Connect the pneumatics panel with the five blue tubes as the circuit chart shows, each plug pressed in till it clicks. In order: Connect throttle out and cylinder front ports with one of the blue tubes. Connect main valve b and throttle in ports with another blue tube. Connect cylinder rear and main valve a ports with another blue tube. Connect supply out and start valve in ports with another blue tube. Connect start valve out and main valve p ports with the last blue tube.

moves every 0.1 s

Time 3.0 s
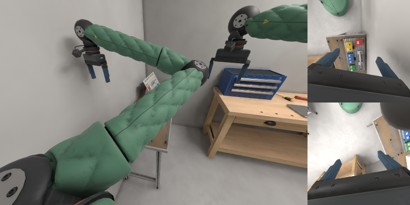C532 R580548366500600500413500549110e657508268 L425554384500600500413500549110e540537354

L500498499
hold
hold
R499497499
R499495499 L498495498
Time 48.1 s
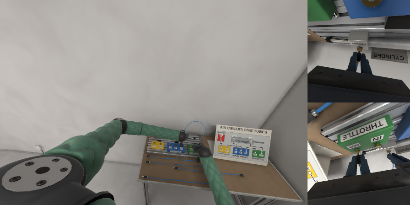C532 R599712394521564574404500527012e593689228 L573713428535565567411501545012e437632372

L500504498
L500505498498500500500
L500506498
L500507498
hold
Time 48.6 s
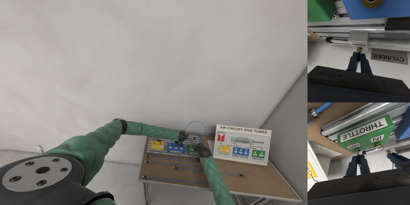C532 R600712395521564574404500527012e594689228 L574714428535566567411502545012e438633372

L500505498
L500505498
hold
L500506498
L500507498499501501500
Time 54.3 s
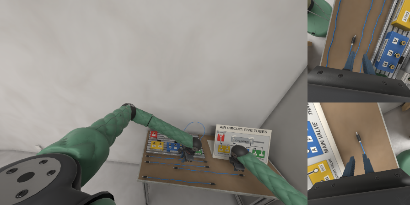C532 R652712347530595503478510403024e660643222 L553710359473596505502496600024e453609384

R519503489489487492500 L494505481494510511500
R514502492492490494500 L496503486496507508500
R508501494495494497500 L496502492498504505500
L497500495
R499498499499499499500
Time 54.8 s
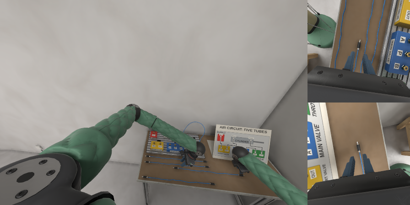C532 R658714344537593497491501400024e663639223 L552712354463593503512502599024e460610383

R499498500500500499500
R499498500
hold
hold
R498498500 L498499500
R497498501 L497499500
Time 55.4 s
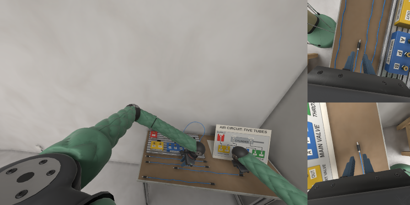C532 R658714344537593497491501400024e663639223 L552712354463593502511502599024e460610383

hold
hold
hold
R499499499
hold
hold
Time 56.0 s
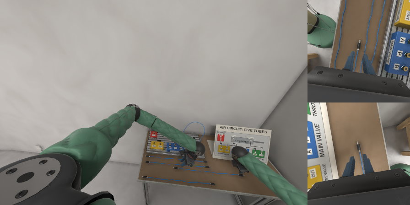C532 R657714344537593497491501400024e662639223 L552712354463593502511502599024e460610383

hold
R505506499499500494500 L493508500501500506500
R511515498499500488500 L487518500502500512500
R515522497498501486500 L485525500502500514500
R515523497498501487500 L485526501503500513500
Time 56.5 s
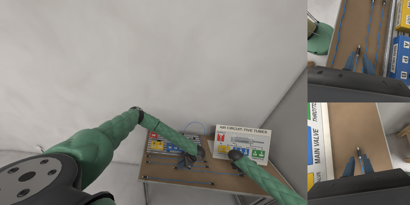C532 R663721344552585495490500400024e661641226 L547721355448586504511502599024e466614381

R514522497499500486500 L484525501503499513500e525515489
R512518497499500486500 L485521500503499513500
R507513498499500491500 L491515499502500508500
R501507500 L497509499
R499503499 L499504500500500500500
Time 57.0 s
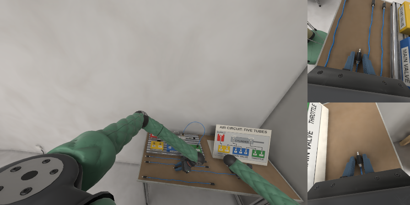C532 R667730343564577494490500400024e657644229 L542730354436577506510500599024e473620377

R498501499 L499502500
hold
R499499500
R499499500500500500476 L499500499500500500476
hold
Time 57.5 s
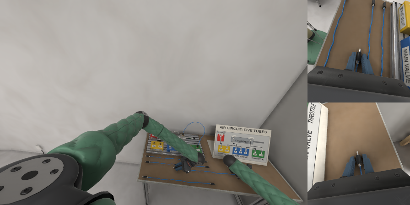C532 R668730343564576494490500400025e657644230 L543730355436576506510500599018e474620377

hold
L498500499
hold
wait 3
R499494500 L498495499
R498488500501501501500 L498489500500500499500
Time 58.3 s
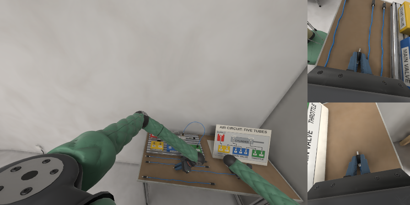C532 R667730343564577494490500400012e657644229 L542730355436576506510500599012e473620377

R495477503502503502500 L497479504500498496500
R491469506503506505500 L494469507499496493500
R485461510506510508500 L490461512499494489500e465476516
R481455513508513511500 L488456516499492485500e454473516
R477453517509515513500 L487454520498490482500e443473514
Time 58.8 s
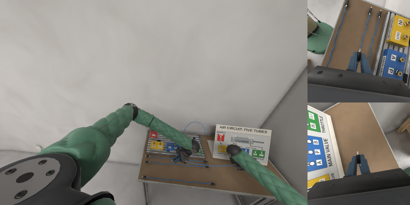C532 R661710348551586493473508404012e659642229 L539710361453588500500500600012e455609384

R474456518510516514500 L487457521498489480500
R470458519511518515500 L490458523498489479500
R468461519511518515500 L494461522498489479500
R463465520511518516500 L498464522499489479500
R460468520511518515500e483511520 L502468521499489479500e456489495
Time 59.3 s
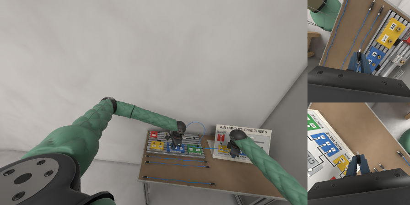C532 R644689358522597499440513421012e655645234 L536689373491599492480506598012e423598384

R457471521511517515500 L506472520498489479500
R454474521511517515500 L509474520498489479500
R452479521510517515500 L511479518499489479500
R451481523511517515500 L513482518499489479500
R447485524511517516500 L515484518499489479500
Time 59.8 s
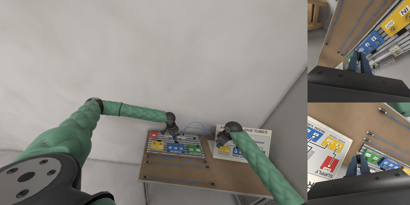C532 R617677371496599516415505448012e643655241 L542678384531595492465520592012e403596379

R447488524511517515500 L517488516499489479500
R447494524512517515500 L519494515500490479500
R448499525513516514500 L519500514501490480500e493516492
R456510522515513511500 L518510511505492482500e499519493
R465521520517510509500 L517522509510494485500
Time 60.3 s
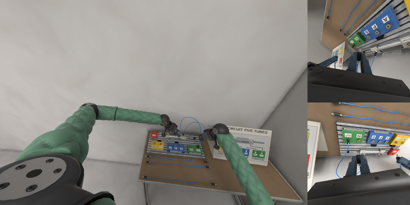C532 R591679384480588542404491473012e623670244 L552679393563578503459529586012e396603374

R478535515520506505500 L516535506515496490500
R489544512523503501500 L514544504519498493500
R495546511522501499500 L513548502520499496500
R497543511519500498500 L513546502518500498500
R498535512513500498500 L513537503513499499500
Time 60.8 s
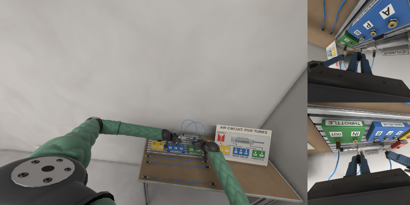C532 R585701392480568571403497475012e609683229 L559701396570566527459505591012e400625366

R498526510508500498500 L511527503508499499500
R499517508 L509518502505500500500
R500508504 L506508501502500500500
R500502501 L504503498
hold
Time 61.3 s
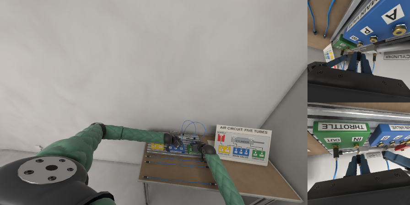C532 R584708396481564574403500475012e606684229 L562708398570564531459501591012e404634362

L501499498
hold
R500499499
hold
R501499499
L501498498
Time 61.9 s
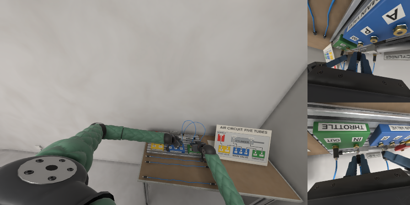C532 R584708396481564574403500475012e606684229 L562708398570564531459501591012e405634362

hold
R501498498 L501498498
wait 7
R500498498
hold
hold
hold
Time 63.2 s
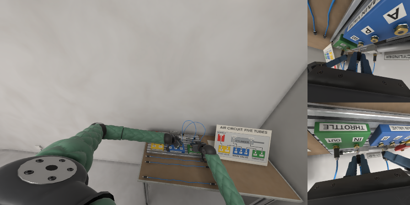C532 R585708396481564574403500475012e606684229 L562708398570564531459500591012e405634362

R500503499 L500502498
R500507499 L500505498
R500507498 L500506498
R500505498 L500505499e507501503
R500504499 L500504499e507500503
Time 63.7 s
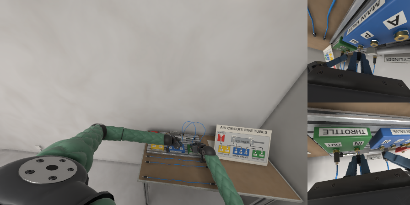C532 R584711396481564574403500475012e605685229 L562711398570564531459500591012e405635362

R500503499 L500503499e507501502
Le507501502
R500501499
hold
R500500499500500500500
L501501498
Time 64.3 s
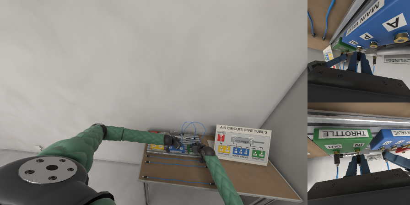C532 R585712396481564575403500475012e605685229 L562712398570564531459500591012e406636362

R500503499 L501504498
R500506499 L501506498
R500508499 L501507498
R500508499 L501508498
R500509499 L501509498
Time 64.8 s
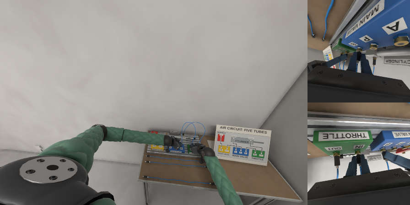C532 R585713397481563575403501475012e605685230 L563713399571563532459500591012e406637362

R500509499 L501509498
hold
R500504499 L501504498
R500500499 L501501498
R500497499 L501498498
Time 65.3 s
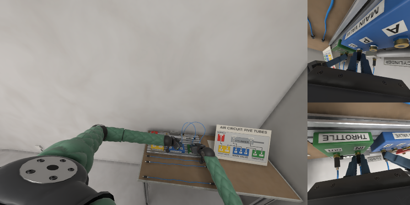C532 R585714396481564575403500475012e605685229 L563714398570564531459500591012e406637362

L501497498
hold
hold
R500498499501500500512 L501498498501500500512
R500499499 L501499498
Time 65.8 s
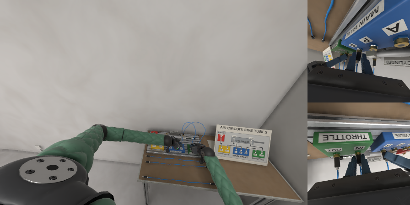C532 R584714396481564574403500475024e605685228 L562714398570564531459500591024e406637361

hold
L500500498
hold
hold
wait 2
R501495494 L496495497
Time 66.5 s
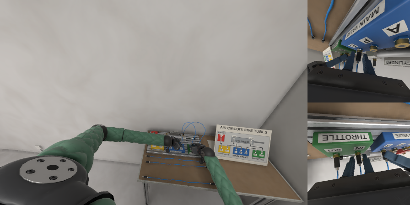C532 R584714396481564575403500475024e605685228 L562714398570564531459500591024e406637361

R502491489 L492491495
R504485483499500500500 L485486492
R505481478499499499500 L479482490499500502500
R505481477497496496500 L475480488499501505500
R505484477495493494500 L473481488499503507500e485468513
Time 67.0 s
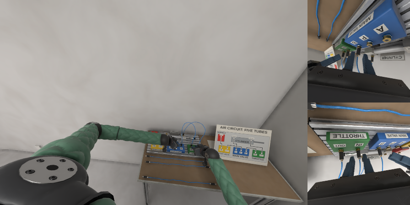C532 R586707387481566573404502472024e610684222 L553707394568567531459499591024e397631361

R506488481492490491500 L473488489498505511500
R505493485490488489500 L474494490498505515500
R504497488488486487500 L474499490497506517500
R504500489488485486500e522481523 L473501491497506518500
R503500489488485486500 L473501491497507518500
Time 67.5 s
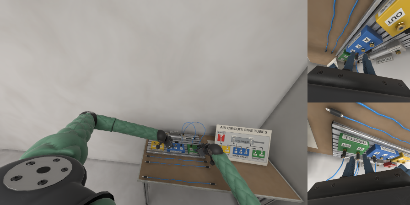C532 R589704380482580557413514453024e624675226 L540704389553582523468495595024e393614368

R504502488487485486500 L472503490497507518500
R505503488487485486500 L472504491497506518500
R505505490488485486500 L473504492497506518500
R507506491488486486500 L473504492497507518500
R507505492488486486500 L472504492497507519500
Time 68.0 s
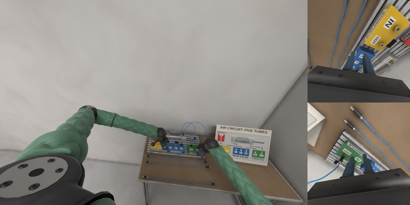C532 R592707374495595531438521425024e634666237 L523707384523597512484492598024e394606372

R507505492487485486500 L473504492497506519500
R507505492487485486500 L472505492497506519500
R507505493488486487500 L473505493497506518500e516495509
R507505493488486486500 L473505493497506518500
R508504493488485486500 L473505493497506518500
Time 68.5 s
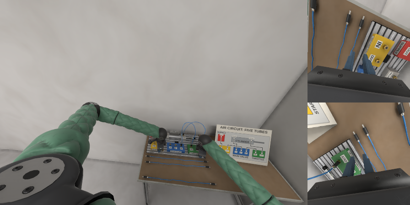C532 R595711371513598512463516408024e637657249 L509710381494600506496494600024e398602375

R508503494488486487500 L474505493498506518500
R507503494489488488500 L476505495498506516500
R506502495491489489500 L481504495498505514500
R505501496494492492500 L486502496499503510500
R503499498496495496500 L492500497499502506500
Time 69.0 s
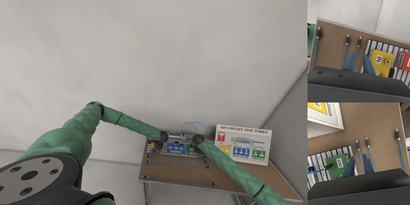C532 R599713368535594499489503401024e638651257 L497713377467594503508499600024e403602377

R501500498498498498500 L495500498499501504500
hold
R500499498
hold
hold
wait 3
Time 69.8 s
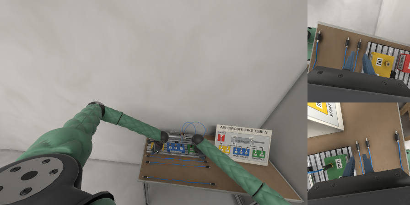C532 R599713368537593497492500400024e638650258 L495713377463593503509501600024e404603377

R507507498500500494500 L495507499501500505500
R514516498499500488500 L488516499502500511500
R517522498498500486500 L485522500502501514500e528513504
R518523498499500486500 L484524501502500514500
R517522497499500486500 L485521500502500514500
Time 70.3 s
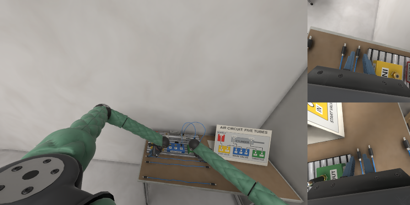C532 R607724368557582495491500400024e635651261 L488725378444583505509500600024e412608378

R514518497499500487500 L486518499502500513500
R508512498 L492512499501500508500
R503509497500500498500 L497509498
R501504498 L500504498
R500501499
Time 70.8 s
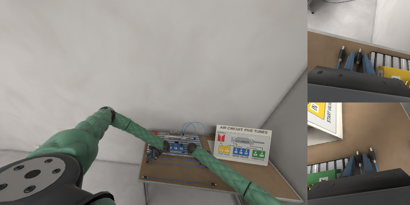C532 R610730367564577495491500400024e632652263 L485730378436577506509500600025e418613378

R500500499 L501500499
hold
hold
R500500499500500500476 L501500499500500500476
hold
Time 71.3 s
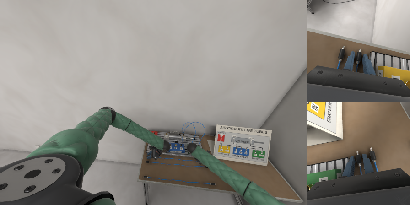C532 R610730368564577495491500400025e632652263 L485730378436576506509500600024e419613378

hold
hold
hold
hold
R500495499 L500495499
R500490499 L501490499500500499500
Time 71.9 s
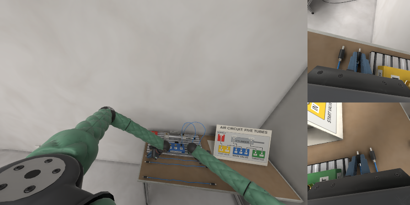C532 R610730368564577495491500400012e632652263 L485730378436576506509500600013e419613378

R499482500503503501500 L501482502500500497500
R497476500505507502500 L499476506500500496500
R495472500508511503500 L498472511500499494500e485481503
R492472500511514505500 L498472515500499491500
R491473500513517506500 L499472521500498489500
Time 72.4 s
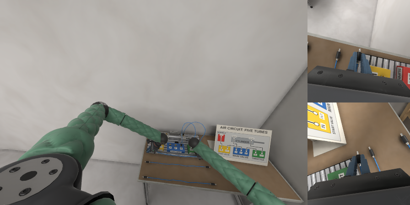C532 R607716368558582495473513405012e634652261 L484717384446584505508499600013e409604379

R490475500514519506500 L499474524499498488500
R488476499514520506500 L500475527499498488500
R486477497514520506500 L502477528500499488500
R485478496515520506500 L505477529500499488500
R483479496515519506500 L507478529500498488500e490488499
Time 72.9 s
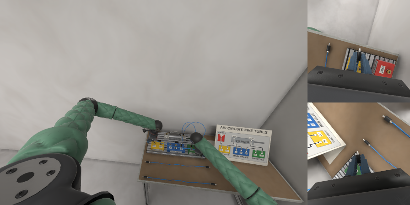C532 R601705368547588498441530425012e631658255 L485705399464593503505499600013e395595376

R480481495514519507500 L509480528500498488500
R477482496514520507500 L512481528500498487500
R475483498515520506500e480515498 L514482528500498487500
R471483499515520506500 L517482527500499487500
R470485500514519506500 L519484525500499488500
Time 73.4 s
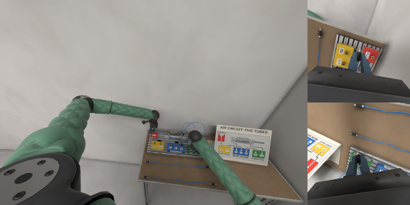C532 R586695367535593509413536467012e622668250 L493695416489599501501499600012e390590374

R469486501514519506500 L520485523500498488500
R467487503515519506500 L521486521500498488500e509501504
R465487506515520506500 L523487519500498487500
R465489508515519506500 L524488516500499487500
R464490511515519506500 L525490514500499487500
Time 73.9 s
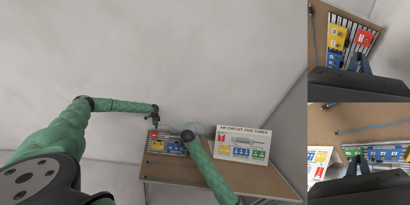C532 R567689370529593523404528510012e604678249 L505689428512599501497499600012e391590375

R464492513515520506500 L525491512500498488500
R464492516515520507500 L525491510500498488500
R465494519515519507500 L524493506500498487500
R466495522515519506500e459505513 L523495502499498487500
R468496524515519506500e460502515 L521496500500499488500e506509501
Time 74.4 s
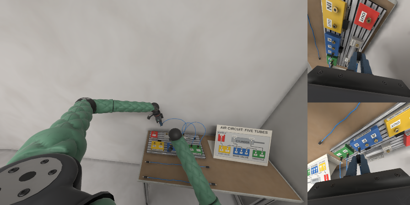C532 R550686379529589536412509547012e581684252 L517686432533594501494501600012e393594375

R470497527515519506500e458500515 L520497498500499488500
R472501528515518504500e460498515 L518501496500498486500
R477506526514516500500e468497514 L515507494500498485500
R483516520513512495500e479497510 L511515495501499483500
R490524515511508490500e489496508 L509524496502500481500
